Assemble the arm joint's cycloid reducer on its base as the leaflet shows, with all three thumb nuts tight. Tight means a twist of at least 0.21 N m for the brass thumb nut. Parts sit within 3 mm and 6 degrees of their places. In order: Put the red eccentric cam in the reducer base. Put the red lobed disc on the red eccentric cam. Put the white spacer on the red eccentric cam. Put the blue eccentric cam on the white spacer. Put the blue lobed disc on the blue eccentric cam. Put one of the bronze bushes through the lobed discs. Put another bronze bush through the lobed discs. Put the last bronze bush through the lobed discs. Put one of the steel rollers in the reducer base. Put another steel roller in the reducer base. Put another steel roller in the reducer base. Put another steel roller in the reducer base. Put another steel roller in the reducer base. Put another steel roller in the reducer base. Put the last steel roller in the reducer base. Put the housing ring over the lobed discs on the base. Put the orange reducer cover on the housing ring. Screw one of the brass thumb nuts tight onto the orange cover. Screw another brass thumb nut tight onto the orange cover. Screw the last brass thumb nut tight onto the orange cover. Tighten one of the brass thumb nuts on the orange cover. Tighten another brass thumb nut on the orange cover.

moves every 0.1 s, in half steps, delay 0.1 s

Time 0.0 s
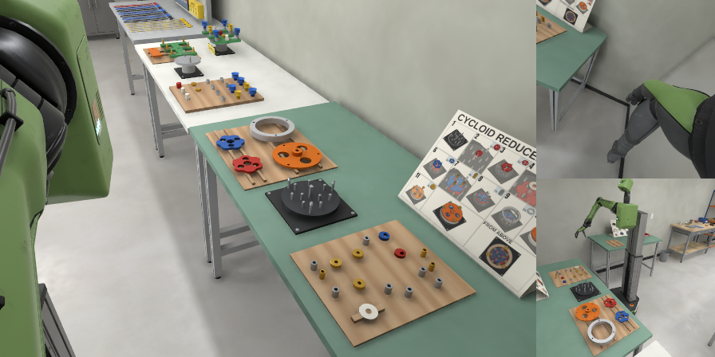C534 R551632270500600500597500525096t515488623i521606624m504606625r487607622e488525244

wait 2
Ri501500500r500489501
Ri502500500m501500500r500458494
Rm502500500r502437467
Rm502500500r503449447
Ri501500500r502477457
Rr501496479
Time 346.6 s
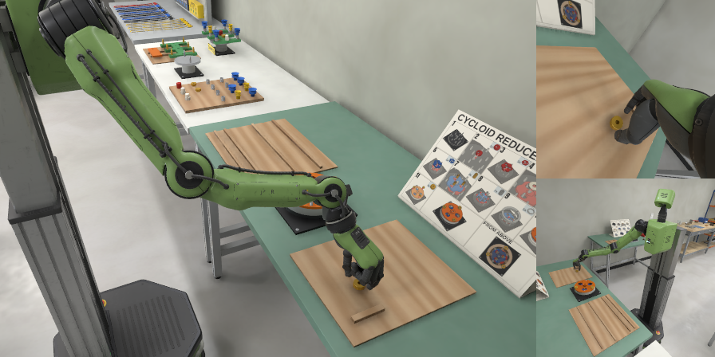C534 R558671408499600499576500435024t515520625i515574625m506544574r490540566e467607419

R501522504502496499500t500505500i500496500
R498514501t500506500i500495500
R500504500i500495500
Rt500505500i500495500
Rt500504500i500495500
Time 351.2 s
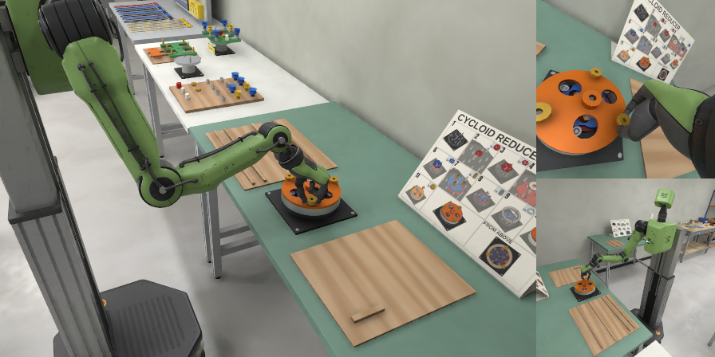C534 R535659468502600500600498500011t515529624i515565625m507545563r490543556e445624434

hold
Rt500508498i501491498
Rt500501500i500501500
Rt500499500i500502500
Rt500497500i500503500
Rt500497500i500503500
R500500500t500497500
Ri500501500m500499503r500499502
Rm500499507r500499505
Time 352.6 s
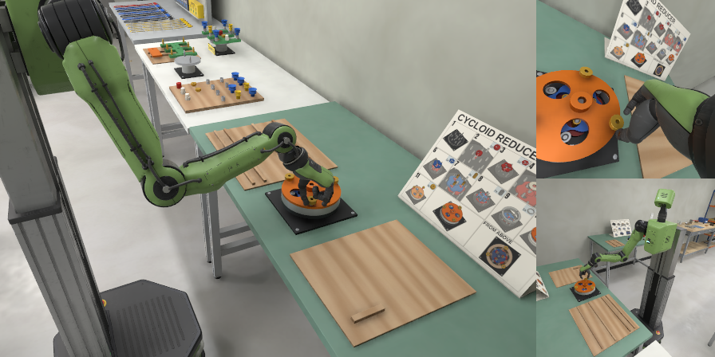C534 R538659468499600500600501498023t510518624i515570626m507543571r490540565e449623436

R467496542499484498500t506506500
R454500487500500500500t503505500m500500502
R467502439500518500500t501501500m500501502
R498502434500524500500r500500501
R531504457499518502500i499490499
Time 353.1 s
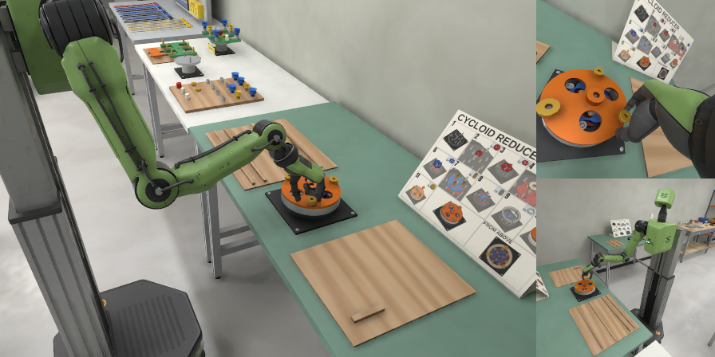C534 R532659464500600500600500495019t516524624i515574626m506544574r490540566e443624430

R545498511500502500500t499500500i500494499
R535498565500482500500i500498500
R500500569500476500500i500500499
R466498538499484498500t506506500
R453500483500500500500t503504500i500501500
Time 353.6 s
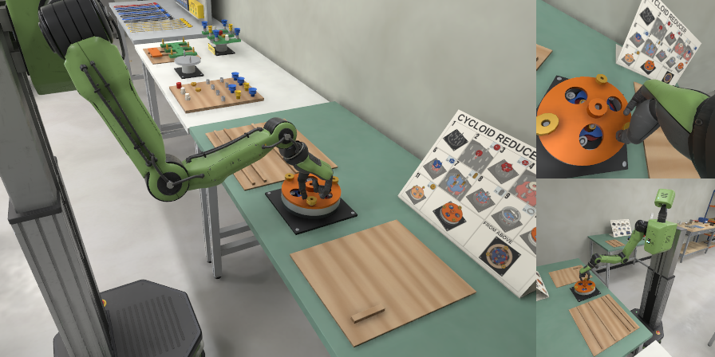C534 R535659474500600500600500505018t514523625i515569625m506544574r490540566e446624438

R467500439500518500500t501501500
R501500435500524500500
R531506459499518502500i499489499
R545500509500500500500
R533498561500480500500i500498500
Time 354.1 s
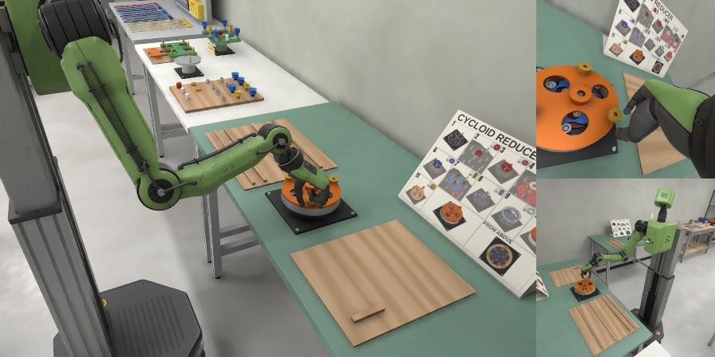C534 R537659465500600500600500494018t515524625i515570625m506544574r490540566e447623433

R500500569500476500500
R466498538501484498500
R454500485500500500500
R467500439500518500500
R501500435500524500500
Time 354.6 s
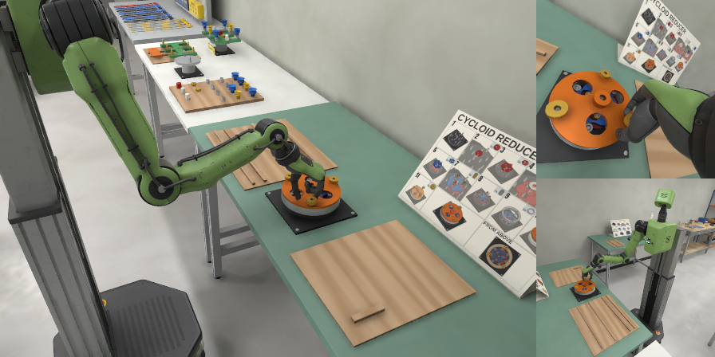C534 R532658469501600500600499500023t515524625i516579627m506544574r490540566e443625433

R531506457499518502500
R545500509500502500500i500494499
R533498561500482500500i500499500
R500498569500476500500
R466496538499484498500
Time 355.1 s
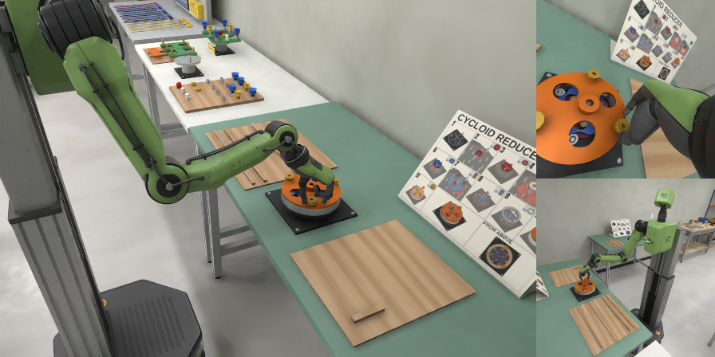C534 R537659473500600500600500503021t513520625i515570626m506544574r490540566e448623438

R454500485500500500500
R467502439500518500500
R501502435500524500500
R531504459501518502500i499489499
R545498509500502500500i500494499
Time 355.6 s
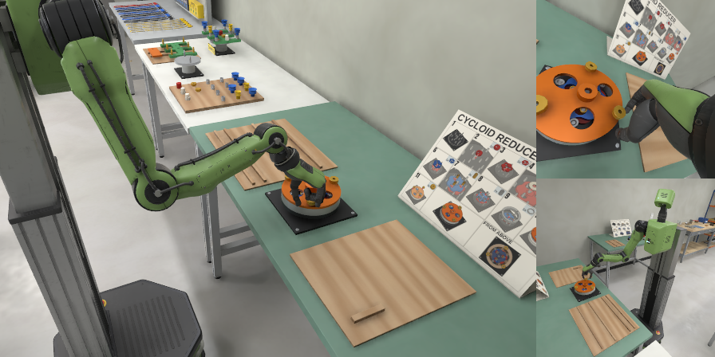C534 R534659463500600500600500492018t515524625i515571626m506544574r490540566e445623431

R533498561500480500500i500498499
R500500569500474500500
R466498538499484498500i500501500
R454500485500502500500t502504499
R467500439500520500500
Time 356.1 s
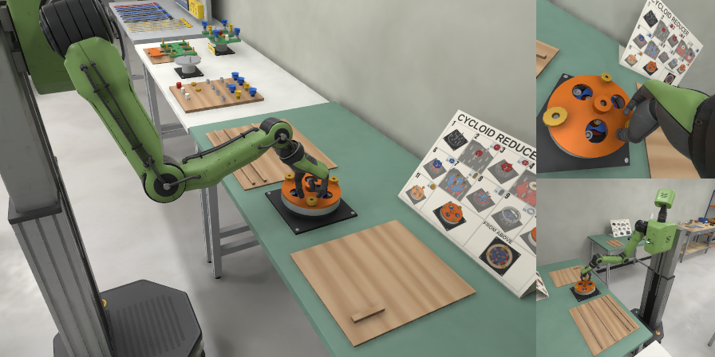C534 R532659472500600500600500504018t515524624i516570625m506544574r490540566e444625436

R500500433500524500500i499500500
R531506457499518502500i499490499
R545500511500500500500i500494499
R534498563500480500500i500498500
R500500569500476500500
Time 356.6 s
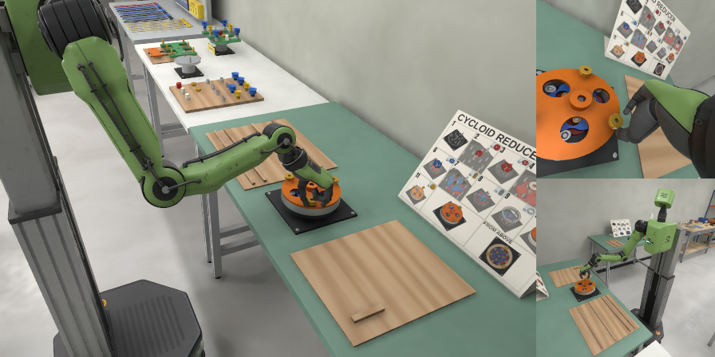C534 R538659468499600500600501499023t510518624i515569625m506544574r490540566e449623436

R466498538501484498500t506506500i499500500
R456500505
R474500496500498500500
hold
hold
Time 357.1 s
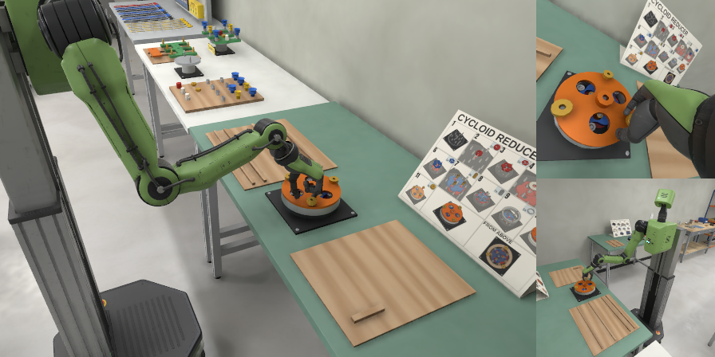C534 R532659473500600500600500506018t515524624i515570625m506544574r490540566e443625437

hold
R499500502
R498500494500502500500
R494500460500514500500
R496500432500526500500
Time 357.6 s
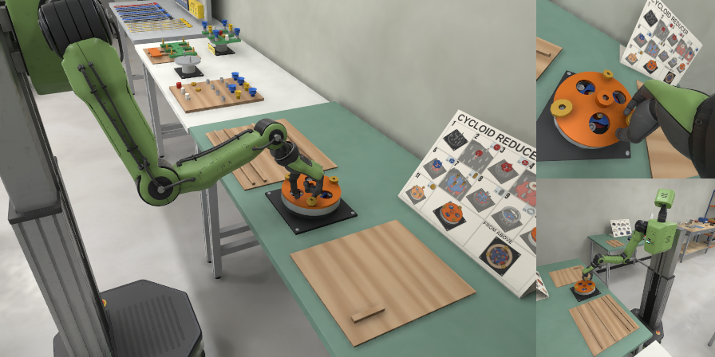C534 R532659471501600501600499502020t515524624i516574626m506544574r490540566e443625435

R517504440499522502500
R540502475i500490499
R542496533500490500500i500497500
R520498573500476500500i500499500
R482498558499480498500
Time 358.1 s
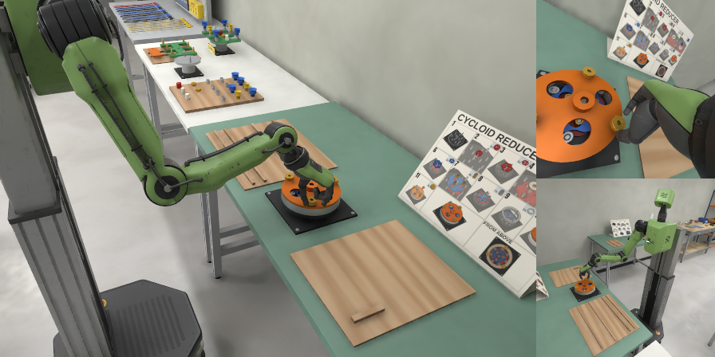C534 R538659471499600500600501501024t511517625i515570626m506544574r490540566e449623438

R455498512t504507500
R456502459500510500500
R480500429502524499500
R516504443499522502500
R542502481i500489499
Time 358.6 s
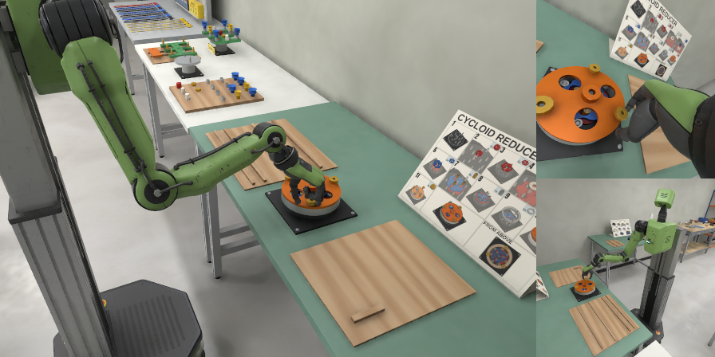C534 R533660463500600500600500493018t515524625i515572626m506544574r490540566e444624430

R543498537500490500500i500497500
R519500576500476500500t500499500i500499500
R482498558501478498500t503502500i500501500
R455498512t505507499
R458500459500510500500t501502500
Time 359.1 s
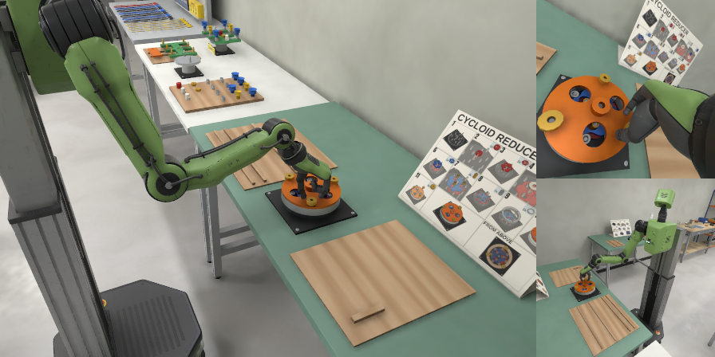C534 R533659473500600500600500506018t515523625i515570626m506544574r490540566e444625437

R482500428500524500500
R516504443499522502500i499495499
R542502481i500489499
R543498537500492500500i500497500
R519500576500476500500i500499500
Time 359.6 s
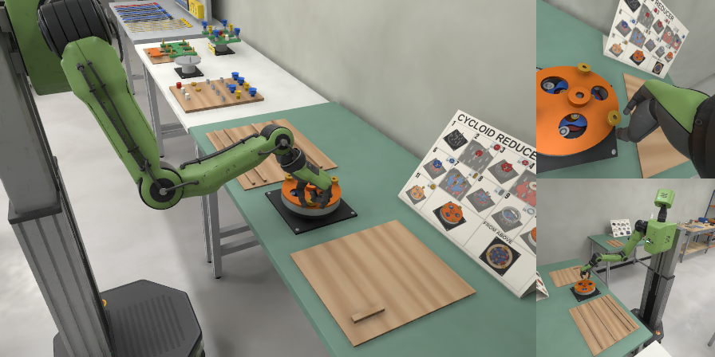C534 R538660466499600500600501496020t512522625i515569626m506544574r490540566e448623434

R482498558499478498500
R455496512t505507499
R456500459500510500500t501502500
R480500429500524500500
R518504442499522502500
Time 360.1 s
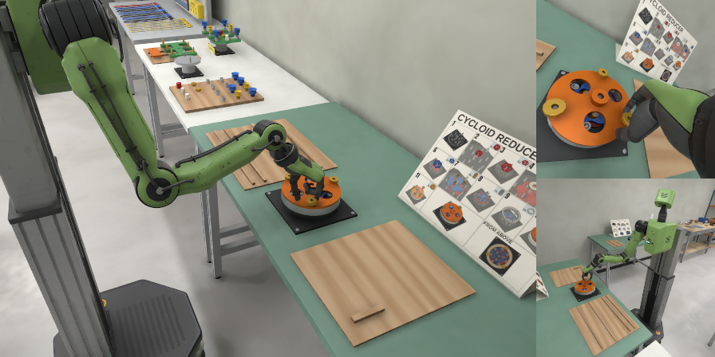C534 R532659466501600500600499498022t515524625i516579626m506544574r490540566e443625431

R542504481501512502500i499489499
R541498538500492500500i500497499
R519500574500476500500i500499500
R482498556499478498500t503502499i500501500
R456498514t505507499
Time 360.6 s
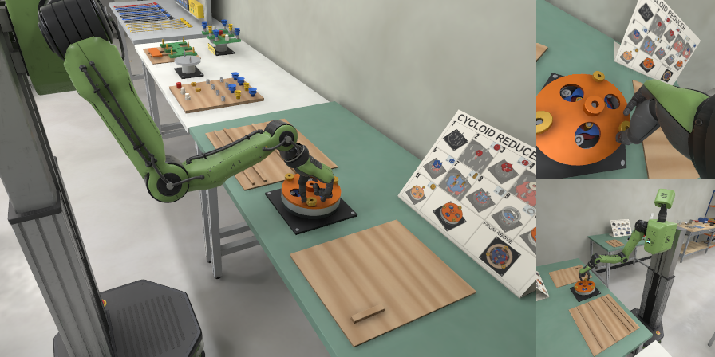C534 R536659473500600500600500505019t514522625i515569625m506544574r490540566e447624438

R458500459500510500500t501502499
R482500428502524499500
R518504442501522502500
R543502483i499489499
R541498538500490500500i500497499
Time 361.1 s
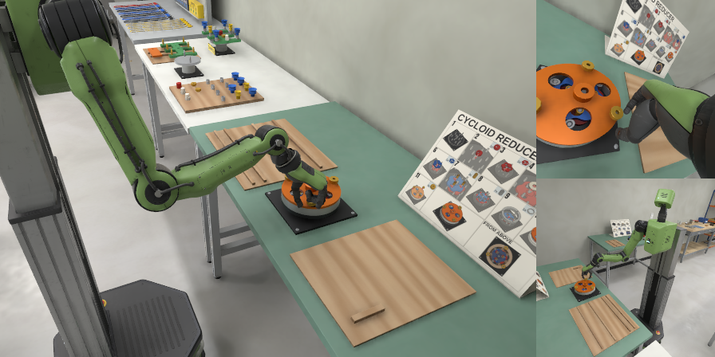C534 R536660463500600500600500493018t516524624i515570626m506544574r490540566e446623431

R519500574500476500500i500499500
R482498556500480500500
R456498514t505507500
R459500460500510500500t501502500
R482500428500524500500
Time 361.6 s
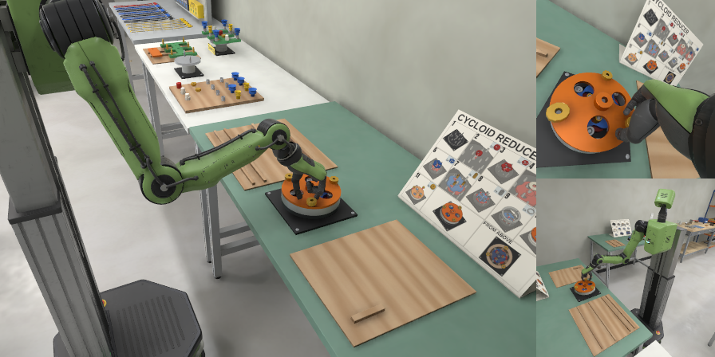C534 R532659471501600500600499502020t516524624i516575626m506544574r490540566e443625434

R516504443498522501500
R542502481500510500500i499490498
R543498537500490500500i500497499
R519500576500476500500i500499500
R482498558500480500500t503502500
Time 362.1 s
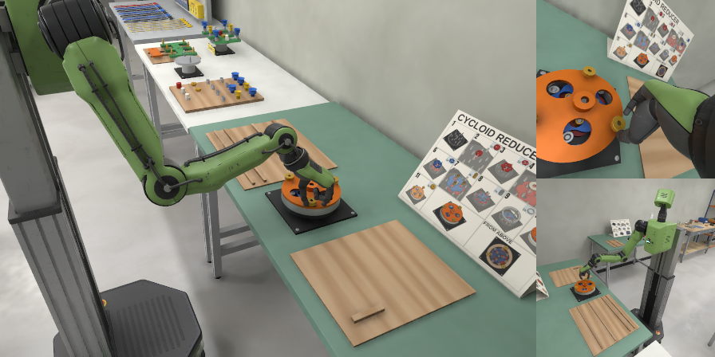C534 R538660471500600500600500501024t511518625i515569625m506544574r490540566e448623437

R456498520499488498500t505507500
R462500499t501502500
R484500496
hold
hold
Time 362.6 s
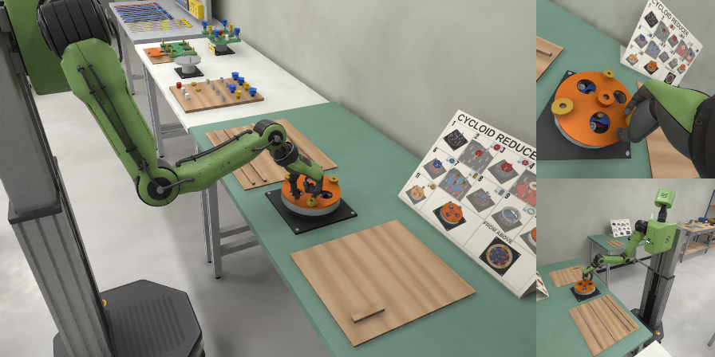C534 R532660473501600500600499507017t515524624i515570625m506544574r490540566e443625437

hold
hold
R494500460500514500500
R495500428500526500500
R519504440499524502500i499496499
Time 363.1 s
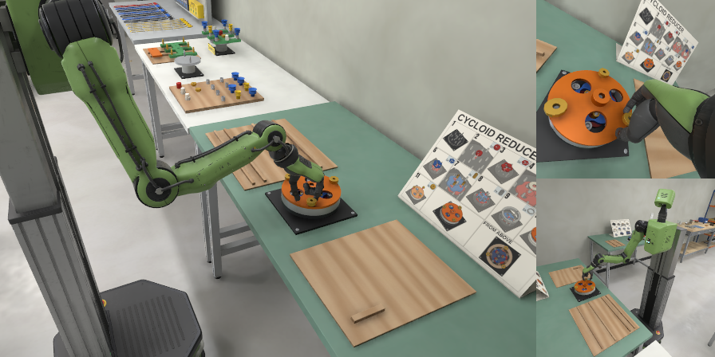C534 R532660467501600500600499498022t515524624i516579626m506544574r490540566e443625431

R541502477i499489499
R540498534500490500500i500497500
R519498574500476500500i500499500
R482498558499480498500i500501500
R456498514t505507500
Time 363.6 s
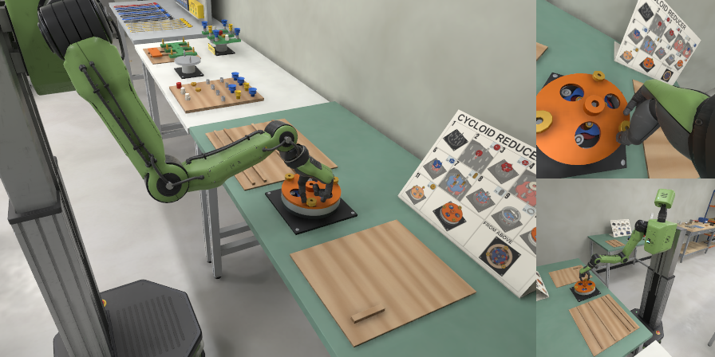C534 R536660474500600500600500505019t514522625i515569626m506544574r490540566e447624438

R458500459500510500500t501502500
R482500428500524500500
R518504442499522502500i499495499
R542502481i499489499
R540498536500490500500t500499500i500497500
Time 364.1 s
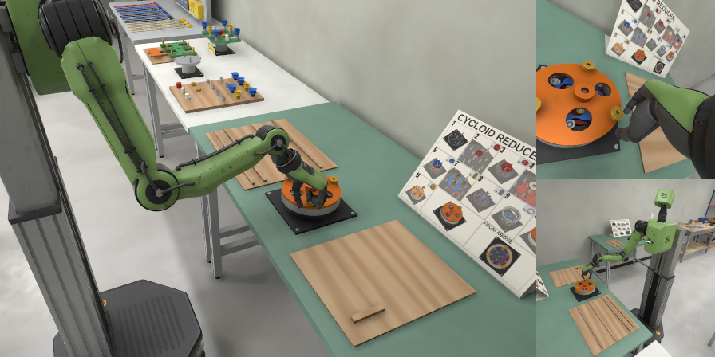C534 R536660463500600500600500493017t515524625i515570625m506544574r490540566e446623432

R519500574500476500500
R482498558499478498500
R456496514t506507500
R458500459500510500500t501503500
R480500429502524499500t500501500
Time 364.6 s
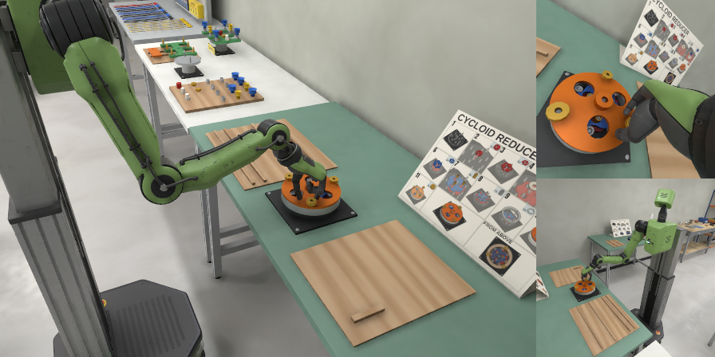C534 R532659470501600500600499503020t516524625i516575627m506544574r490540566e443625434

R516504443501522502500
R542502481i499489498
R543498537500492500500i500497499
R519500576500476500500i500500499
R482498558500478500500i500501500
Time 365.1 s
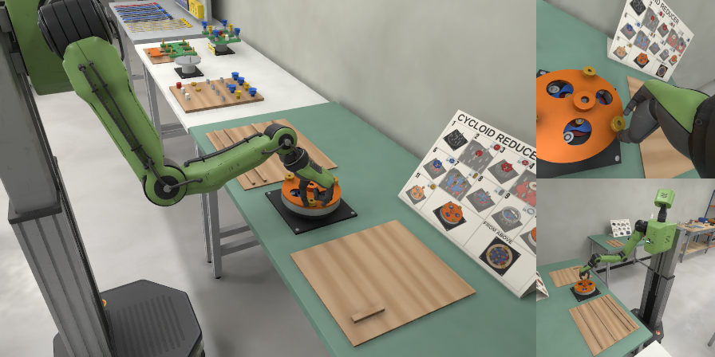C534 R538660471500600500600500502024t510517625i515569625m506544574r490540566e448623437

R455496512t506507499
R456500459500510500500t502502500
R479500431500522500500t500498500i500502501
R507504462499514502500i499497500
R524502509501498502500i499491499
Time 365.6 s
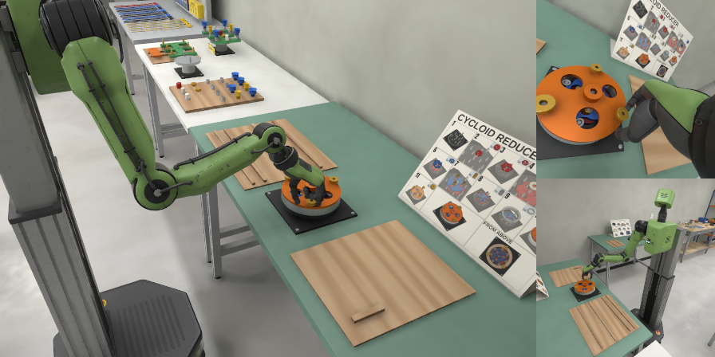C534 R532660465500600500600500497022t515522625i515575626m506544574r490540566e443624431

R522498525i500495499
Ri500498499
Ri500500499
Ri500501500
R499500498
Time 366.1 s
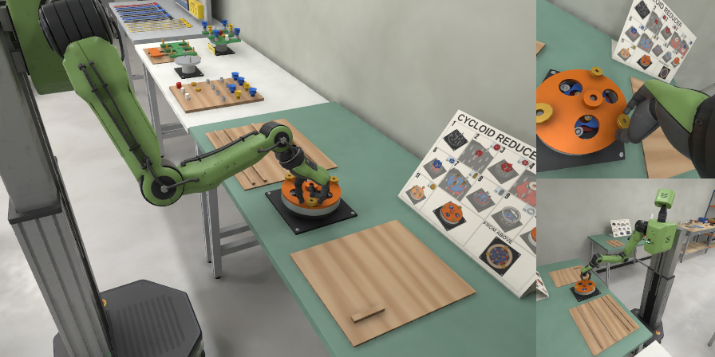C534 R535660468500600500600500499021t515522625i515571625m506544574r490540566e446624434

hold
hold
hold
R500500500497492497500
R501500502494484494500
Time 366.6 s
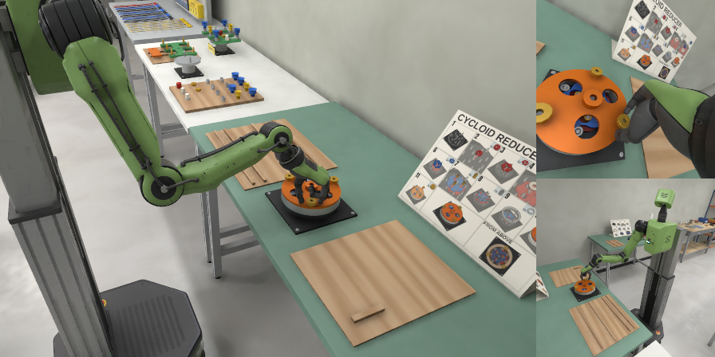C534 R535660468501600499600499501021t515521625i515572625m506544574r490540566e445624434

R499500502488478493500
R499500504484472496500
R499500504485476498500
R499500502489482497500
hold
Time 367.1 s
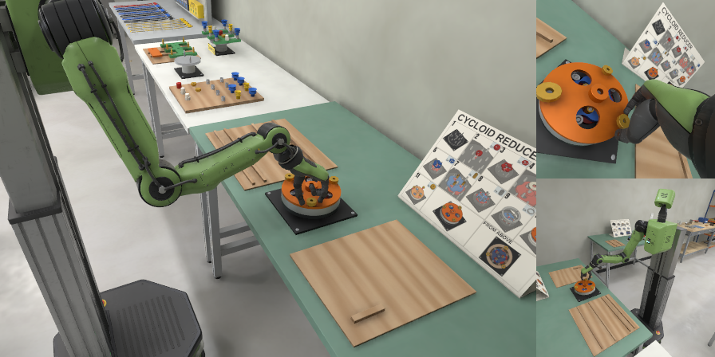C534 R535660469506599487597497522021t515521625i515572625m506544574r490540566e444625435

hold
hold
R501500502t500506500i500496500
hold
Rt500506500i500496500
Rt500505500i500496500
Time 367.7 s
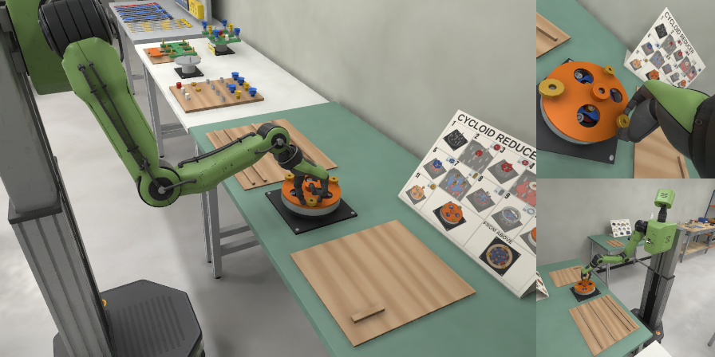C534 R535660469507599487597497523015t515526625i515569625m506544574r490540566e444625435

Rt500500499i500496500
Ri500496500
Rt500510497i500493498r500500499
Rt502527492i503477492m500500497r500500497
Rt505541482i507465482
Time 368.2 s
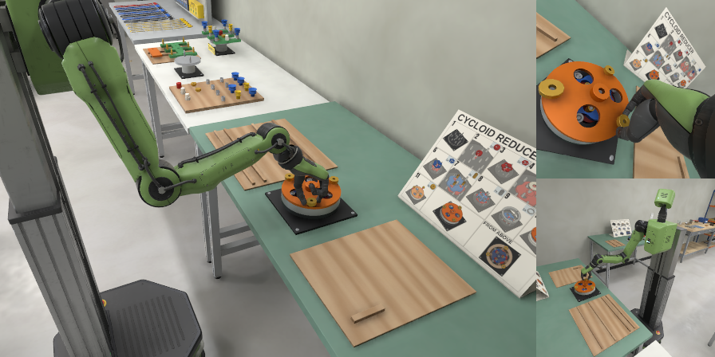C534 R535660469507599487597497523012t515528624i515565625m506544574r490540566e444625435

Rt506543479i508461479m500500497r500500497
Rm500500497r500500497
Rm500500497r500500497
R500500500502504501500m500500497r500500497
R501500498507510502500m500500497r500500497
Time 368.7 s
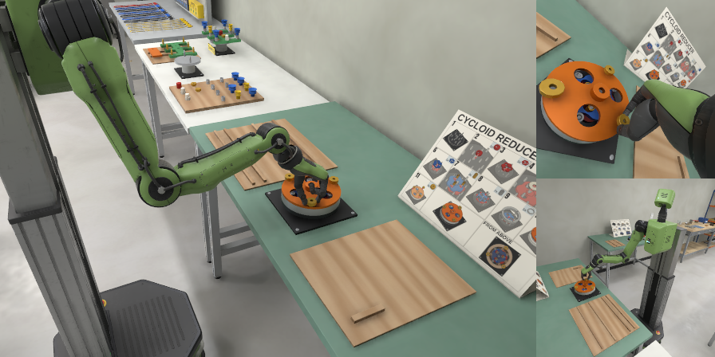C534 R535660469506599487597497523009t515530624i515565625m506544569r490540561e444625435

R503500497511516501500
R503500495513522502500m500500497r500501497
R502500493515526502500
R501500491517526501500m500500497
R501500491517526501500r500501499
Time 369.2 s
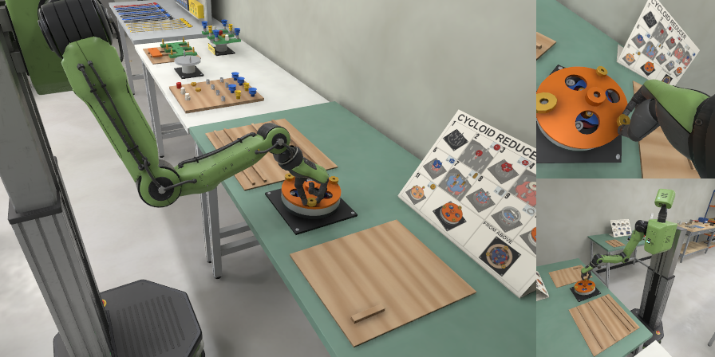C534 R535660469503600499600497504009t512530624i516565625m506544565r490541557e444624433

R499500490518526499500
R499500490516524499500
R499502490514520498500t511542478m500501499r500501500
R499502490510514499500
hold
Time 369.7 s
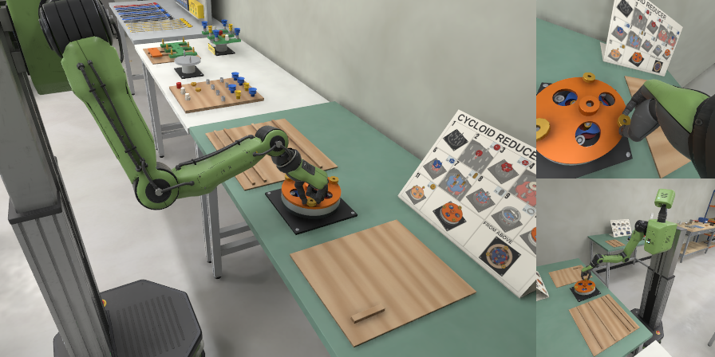C534 R535660469506599513599497483009t511531624i516565625m506545563r490543556e443625431

hold
Rt513542478
hold
hold
hold
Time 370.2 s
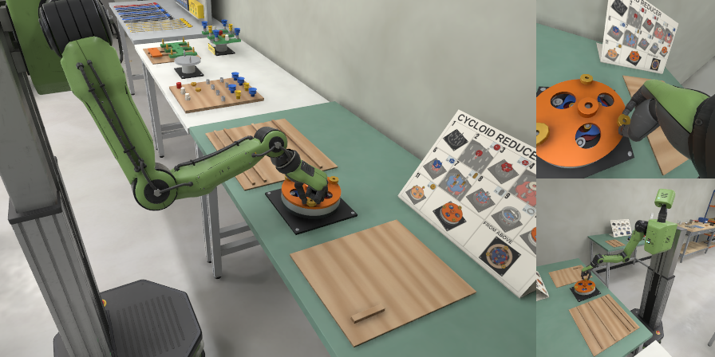C534 R535660468506599514598497482010t513530624i516565625m506545563r490543556e443624431

hold
Rt505523492i502478492
Rt499500500i500499500
Rt500499500i500502500
Rt500498500i501503500
Rt500497500i500503500
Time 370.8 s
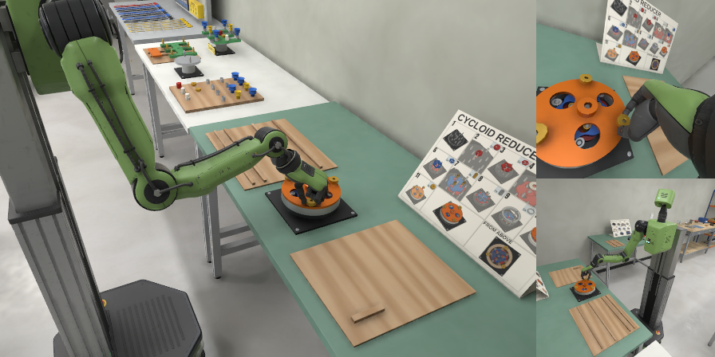C534 R535660468506599514598497482013t513528624i516567625m506545563r490543556e443624431

Rt501492500i500506500m500499503r500499502
Rt501493500i499505500m500499506r500499505
Rt501496500i499502500r500499505
Rt501500500i499499500m500500506r500499506
Rm500500506r500499505
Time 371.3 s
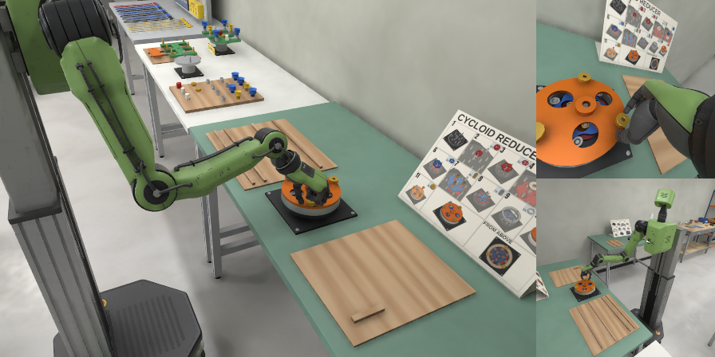C534 R535660467505599514598497481022t514521624i515573625m506544568r490542561e443624431

R501498502498496501500r500499504
R500498508492488500500
R501498510486480502500m500500501
R502500508482474501500m500500501
R501500504482474501500
